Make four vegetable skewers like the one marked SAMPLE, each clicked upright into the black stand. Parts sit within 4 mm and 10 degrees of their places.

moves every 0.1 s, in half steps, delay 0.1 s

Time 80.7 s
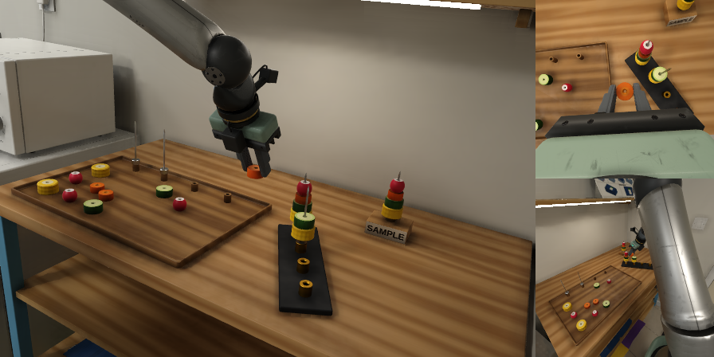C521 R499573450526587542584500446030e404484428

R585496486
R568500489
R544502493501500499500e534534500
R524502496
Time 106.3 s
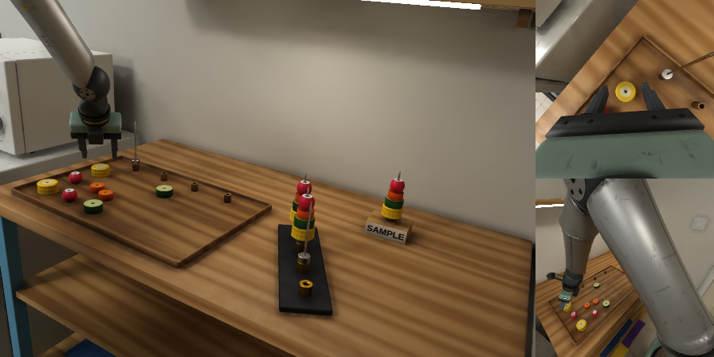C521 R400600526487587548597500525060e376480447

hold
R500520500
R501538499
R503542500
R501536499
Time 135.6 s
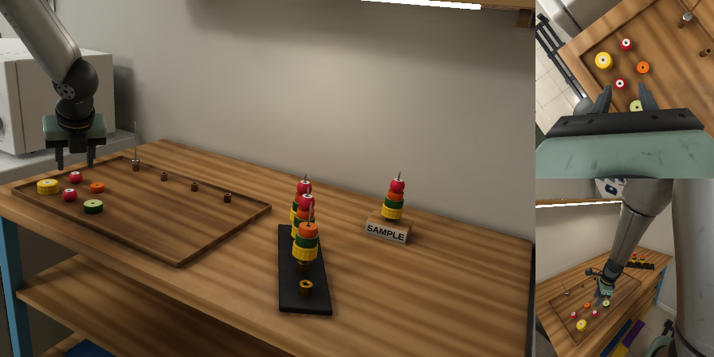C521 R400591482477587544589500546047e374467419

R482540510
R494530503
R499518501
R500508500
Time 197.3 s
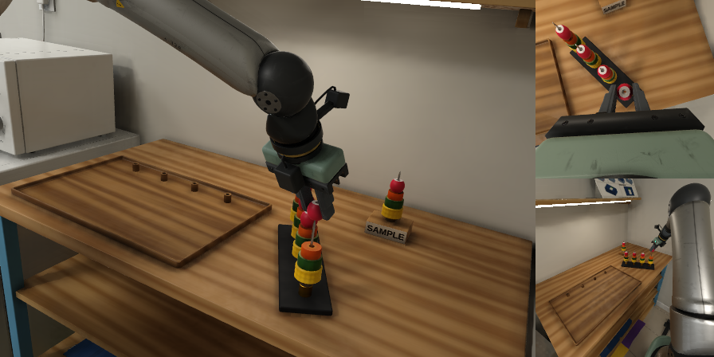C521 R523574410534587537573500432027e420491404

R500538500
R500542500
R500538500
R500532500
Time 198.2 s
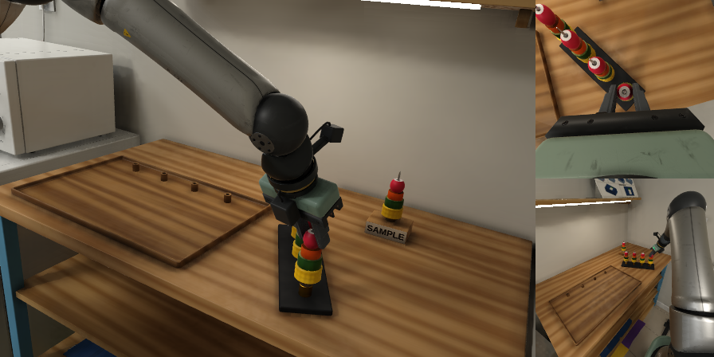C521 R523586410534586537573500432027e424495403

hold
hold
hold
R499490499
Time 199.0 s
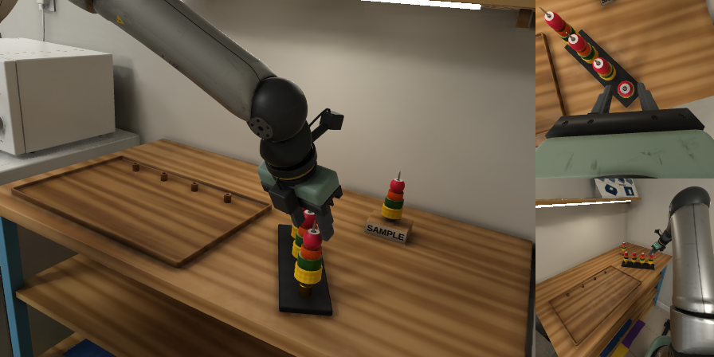C521 R522580409534586537573500432045e421493403

R486444483
R483444483500500500540
R482444482500500500540
R486454483500500500540
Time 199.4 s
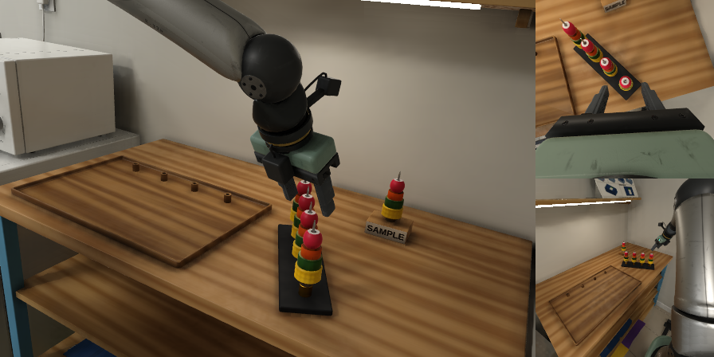C521 R519569405534586537573500432059e416487402

R492470489499500501524
R496486496
hold
hold
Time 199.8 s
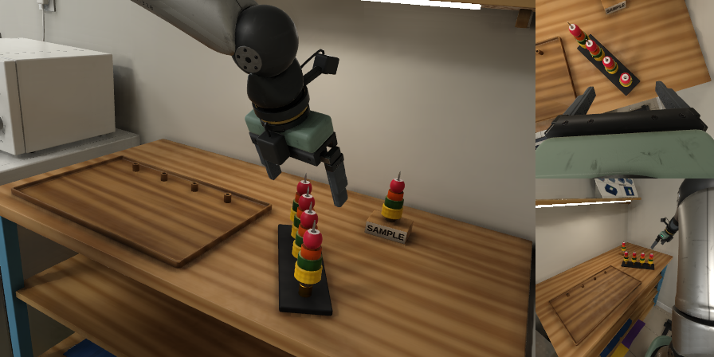C521 R517561403534587537573500432110e413484401

R500500500
hold
hold
hold
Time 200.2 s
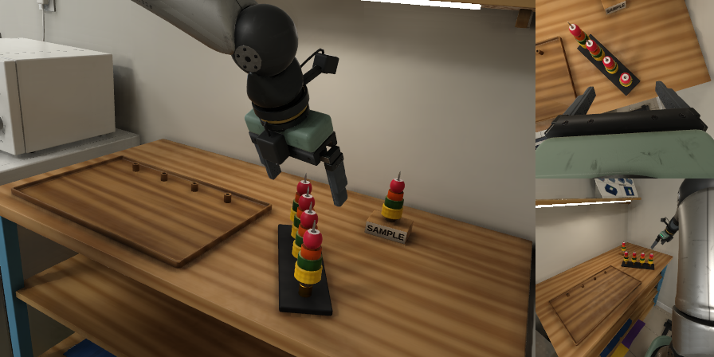C521 R517561403534587537573500432110e412484401

hold
hold
hold
hold
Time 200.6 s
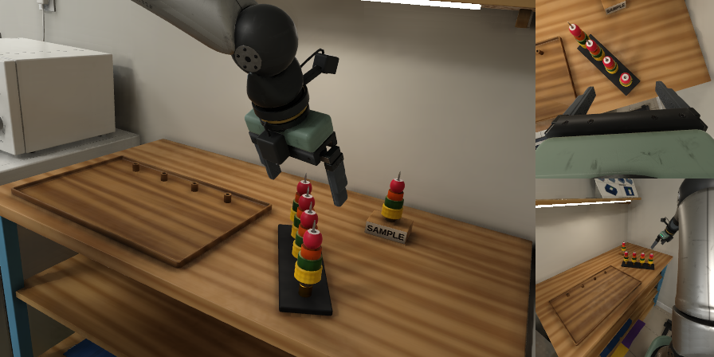C521 R517561403534587537573500432110e412484401

done
